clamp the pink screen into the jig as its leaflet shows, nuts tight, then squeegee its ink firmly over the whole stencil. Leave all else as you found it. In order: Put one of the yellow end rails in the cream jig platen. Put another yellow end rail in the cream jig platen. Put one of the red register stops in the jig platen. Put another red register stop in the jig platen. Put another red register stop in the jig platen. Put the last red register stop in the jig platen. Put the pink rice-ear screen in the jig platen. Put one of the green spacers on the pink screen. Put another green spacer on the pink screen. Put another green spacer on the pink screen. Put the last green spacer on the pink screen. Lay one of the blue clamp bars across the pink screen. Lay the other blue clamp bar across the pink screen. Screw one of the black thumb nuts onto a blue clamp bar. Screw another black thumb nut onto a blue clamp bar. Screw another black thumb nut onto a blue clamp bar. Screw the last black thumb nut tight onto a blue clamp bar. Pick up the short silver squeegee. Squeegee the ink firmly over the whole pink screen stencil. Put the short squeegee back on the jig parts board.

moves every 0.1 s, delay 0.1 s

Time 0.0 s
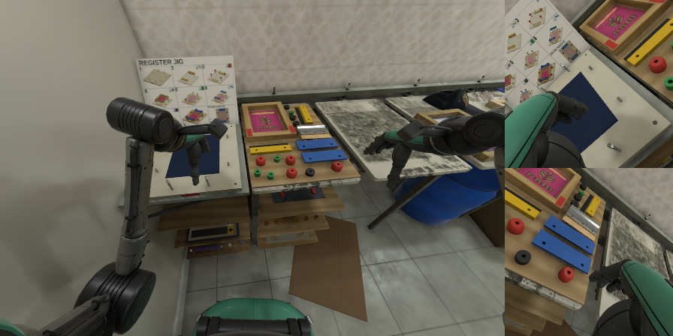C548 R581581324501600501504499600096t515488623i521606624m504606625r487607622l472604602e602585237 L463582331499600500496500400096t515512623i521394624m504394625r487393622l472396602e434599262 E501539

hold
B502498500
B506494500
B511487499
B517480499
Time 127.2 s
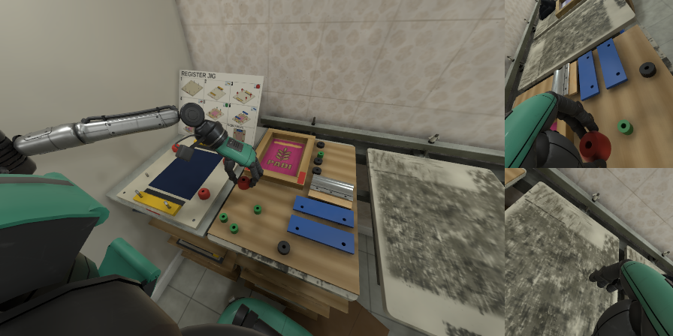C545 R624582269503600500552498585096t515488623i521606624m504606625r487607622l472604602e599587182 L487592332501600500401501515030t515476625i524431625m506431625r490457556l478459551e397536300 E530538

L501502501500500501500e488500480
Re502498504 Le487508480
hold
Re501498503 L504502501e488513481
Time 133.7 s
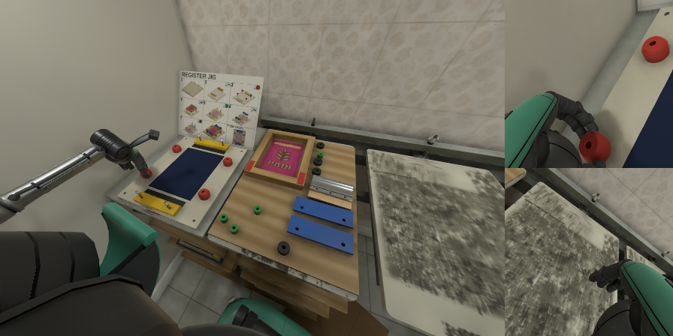C545 R624582269503600500552498585096t515488623i521606624m504606625r487607622l472604602e599587183 L392611363500600500561500420030t515476624i524431625m506431625r490457556l478459551e385554262 E530538

L502507501
L503507501
L503506501
hold
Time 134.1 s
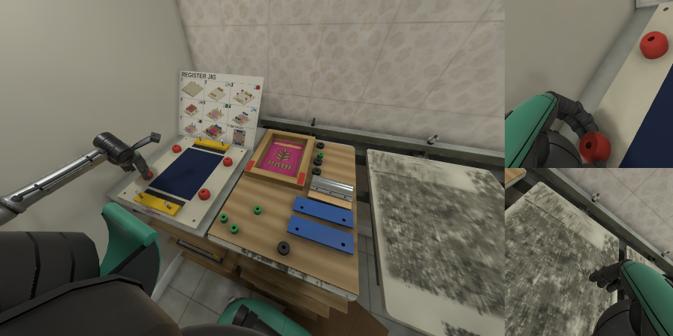C545 R624582269503600500552498585096t515488623i521606624m504606625r487607622l472604602e599587183 L392613363500600500561500420030t515477624i524432625m506431625r490457556l478459551e385554262 E530538

hold
Lt501490498i499504499m500504498
Lt500501500i500501500m500501500
Li500499500m500499500
Lt500501500i500498500m500498500
L502502500t500501500i500497500m500497500
Lt500502500i500497500m500497500
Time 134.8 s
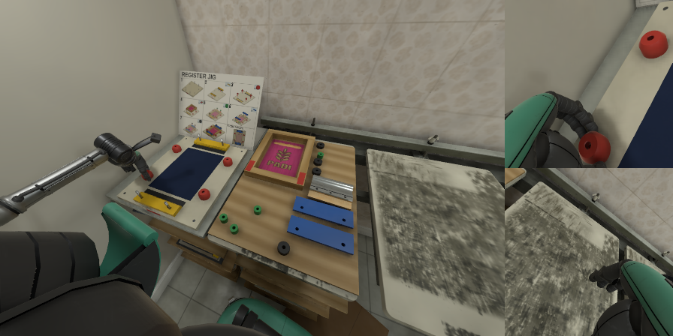C545 R624582269503600500552498585096t515488623i521606624m504606625r487607622l472604602e599587183 L392613363500600500561500420035t514479624i524430625m506430625r490457556l478459551e385554262 E530538

Lt500505500i500495500m500494500r500500503l500501502
Lt501503500r500501504l500502505
Lm500497500r500502507l500501504
hold
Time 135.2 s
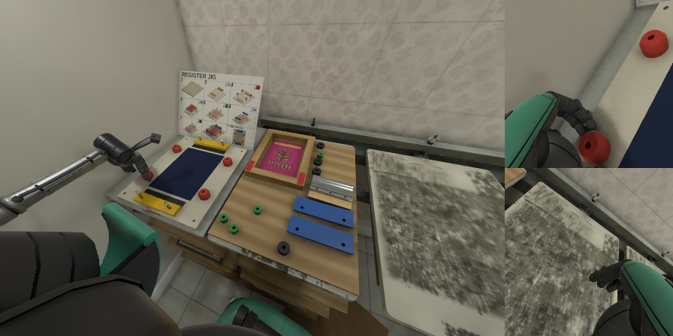C545 R624582269503600500552498585096t515488623i521606624m504606625r487607622l472604602e599587183 L392613363500600500561500420044t515483624i524425625m506424625r490458559l478460555e385554262 E530538

L503494501r500500503l501500502e501505494
L503482501r500500502e501504494
L505468501r500500502l500500502e500501494
L507458502r500500502l500500502e499498496
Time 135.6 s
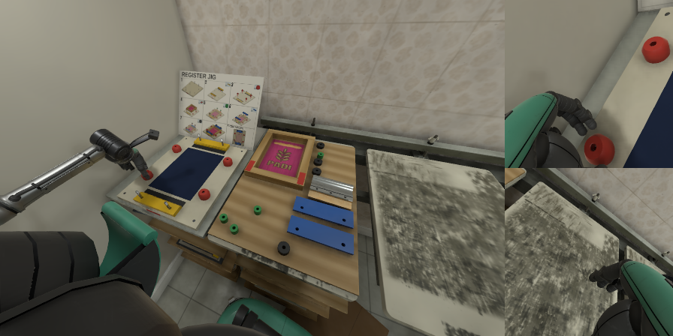C545 R624582269503600500552498585096t515488623i521606624m504606625r487607622l472604602e599588182 L392609363500600501561500421044t515483624i524424625m506424625r490459564l479460557e385555262 E530538

L518459505500499500500r500500502e499496504
L534468510500498500500e500495515
L548481515499497501500e502491528
L556493517499496501500l500501501e504490533
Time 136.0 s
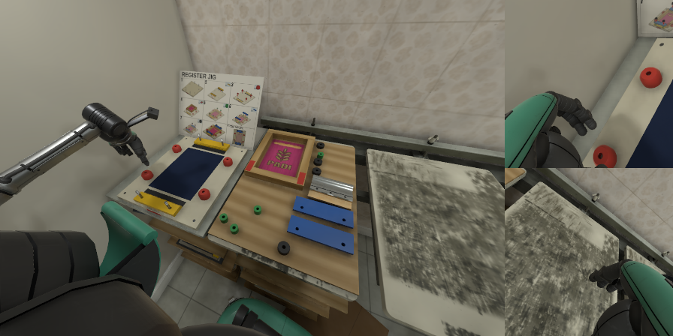C545 R624582269503600500552498585096t515488623i521606624m504606625r487607622l472604602e599587183 L400593365501600501562501422044t515483624i524424625m506424625r490459566l478460559e385552266 E530538

L560499518499496500500e507486537
L560502517499496500500e509484536
L554501516499496500500
L544501514500497500500l501500500
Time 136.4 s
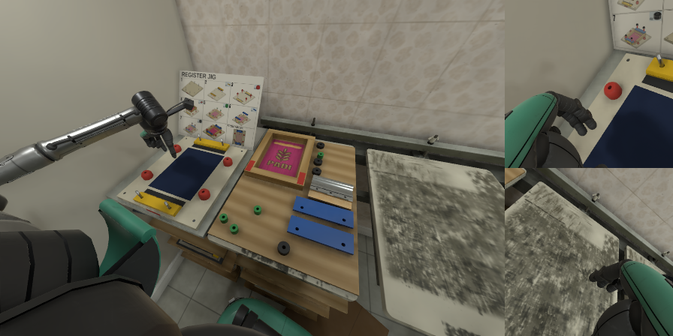C545 R624582269503600500552498585096t515488623i521606624m504606625r487607622l472604602e599587182 L423592371500600500567501426044t515483624i524424625m506424625r490459566l478461560e389544285 E530538

L530501509500498500500
L516501505
hold
hold
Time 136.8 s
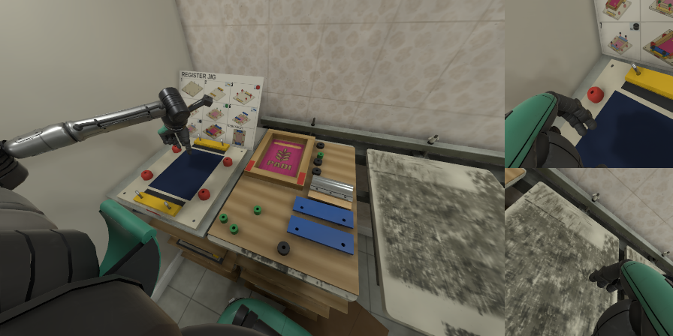C545 R624582269503600500552498585096t515488623i521606624m504606625r487607622l472604602e599587182 L433592374499600500569501427044t515483624i524424625m506424625r490459566l479461560e395537297 E530538

hold
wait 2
L502500502
L502497503500500501500
L502493506501500503500
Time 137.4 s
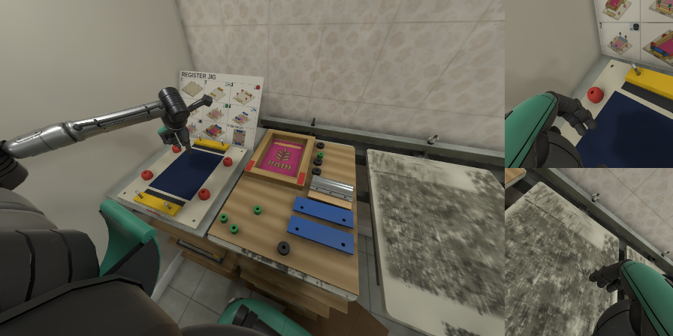C545 R624582269503600500552498585096t515488623i521606624m504606625r487607622l472604602e599587182 L433592374500600500569501427044t515483624i524424625m506424625r490459566l479461560e395537297 E530538

L504489509502501504500
L505485511503501505500
L507482513504501506500
L510480515505502507500
